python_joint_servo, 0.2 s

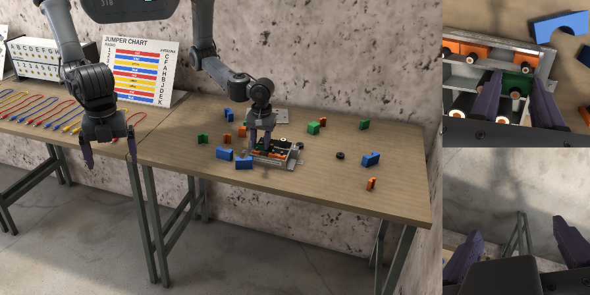R joints 31 -11 -12 81 -7 -114 22, 565 -80 259, 0 0 -100, 0 -100 0, 94. L joints -17 -3 16 109 41 -92 90, 282 384 62, 0 0 -100, -53 -85 0, 38. Torso joints 710. Base. Camera 1351 55 775, -83 14 -55, 19 98 -3
right.servo_j([0.534, -0.184, -0.211, 1.419, -0.119, -1.982, 0.385])
right.gripper.move(0.094)
left.servo_j([-0.298, -0.057, 0.288, 1.902, 0.708, -1.612, 1.579])
left.gripper.move(0.038)
torso.move(0.710)
base.move(0.000, 0.000, 0.000)

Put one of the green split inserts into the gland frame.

left.servo_j([-0.291, -0.072, 0.298, 1.885, 0.705, -1.594, 1.568])
left.gripper.move(0.000)
